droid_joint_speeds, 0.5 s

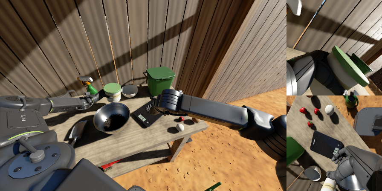R joints 89 8 -89 106 -121 66 54, 477 172 221, 63 73 -26, -17 -19 -97, 31, tips 12 18 105, 18 61 105, 3 61 105, -10 62 102, -23 63 92. L joints 64 85 -106 77 -124 -44 -63, 511 503 135, 58 -80 -12, -81 -59 0, 81, tips 12 12 102, 18 -92 102, 3 -90 105, -11 -90 101, -24 -88 86. Torso joints 786. Camera 129 43 585, 67 35 -65, 46 -89 0

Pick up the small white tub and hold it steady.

[-0.01, -0.12, 0.00, -0.15, 0.01, -0.01, -0.03, 0.61, 0.000, 0.000, 0.000, 0.000, 0.000, 0.000, 0.000, 0.000, 0.000, 0.000, 0.000, 0.000, 0.000, 0.000, 0.000, 0.01, 0.02, 0.11, 1.00, 2.18, 0.13, -2.29, 0.10, 0.000, -0.002, 0.000, 0.000, 0.003, 0.000, 0.000, 0.003, 0.000, -0.001, 0.012, 0.003, 0.000, 0.000, 0.000, 0.000]
